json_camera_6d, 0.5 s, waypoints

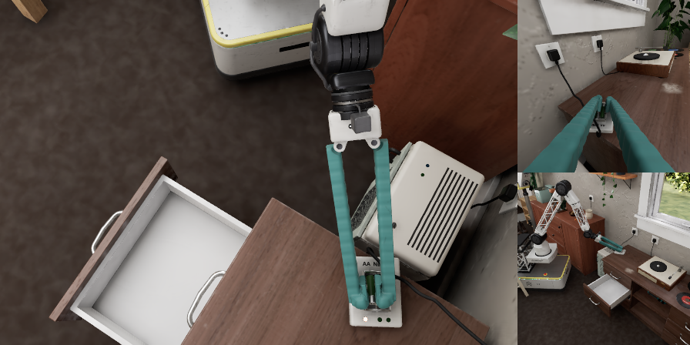R 189 200 828, 14 97 21, -98 10 20, 10. Camera 1486, 1 -27 -96
{"arm": {"position": [0.189, 0.200, 0.828], "rotation": [-0.173, 0.228, -0.958, -0.975, 0.097, 0.199], "gripper": 0.010}}

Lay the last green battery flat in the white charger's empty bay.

{"arm": {"position": [0.189, 0.200, 0.828], "rotation": [-0.174, 0.227, -0.958, -0.975, 0.097, 0.200], "gripper": 0.025}}
